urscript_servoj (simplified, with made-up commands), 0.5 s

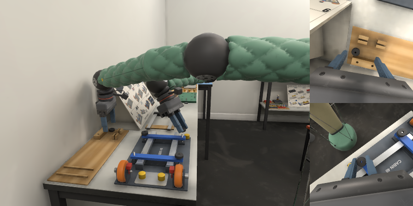R joints 77 23 -80 93 -68 92 95, 698 73 875, -51 24 -83, 42 91 0, 26. L joints 97 9 -115 50 114 -73 36, 1032 16 851, 0 -7 -100, 0 100 -7, 82. Torso joints 578. Base. Camera 645 860 1218, 19 -94 -29, -98 -19 -3
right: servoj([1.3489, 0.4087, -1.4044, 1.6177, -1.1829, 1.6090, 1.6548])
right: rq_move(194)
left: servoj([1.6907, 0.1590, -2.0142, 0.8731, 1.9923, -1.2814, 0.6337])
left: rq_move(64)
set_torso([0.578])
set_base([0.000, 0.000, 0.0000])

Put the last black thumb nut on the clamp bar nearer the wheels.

right: servoj([1.3453, 0.4059, -1.4068, 1.6150, -1.1867, 1.6057, 1.6529])
right: rq_move(255)
left: servoj([1.6735, 0.1545, -2.0118, 0.8595, 1.9840, -1.2745, 0.6276])
set_base([0.000, 0.000, 0.0001])
